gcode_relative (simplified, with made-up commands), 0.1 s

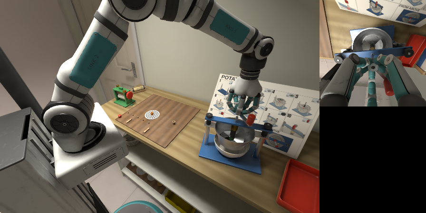R 628 -233 1269, 0 1 -100, -51 -86 0, 18, tips 0 -15 144, 15 -5 145, 12 13 145, -12 13 146, -15 -5 145. Base. Camera 96 -456 1650, 44 70 -56, 81 -58 -10

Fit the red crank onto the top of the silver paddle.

G91 G1 X-0.7 Y0.2 Z-2.1 A0.0 B0.0 C0.0 S3.2
